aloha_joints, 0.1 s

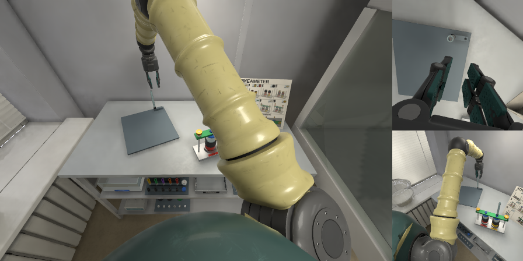R joints 126 4 -14 66 10 -61 5, 929 -389 244, 0 0 -100, -37 -93 0, 30. Torso joints 704. Head -39 45. Camera 114 -52 705, 55 -44 -71, -63 -78 0
[2.201, 0.078, -0.242, 1.152, 0.173, -1.066, 0.088, 0.26, 0.704, -0.677, 0.792]

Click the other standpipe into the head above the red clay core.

[2.112, 0.089, -0.215, 1.011, 0.162, -1.103, 0.057, 0.26, 0.704, -0.675, 0.791]
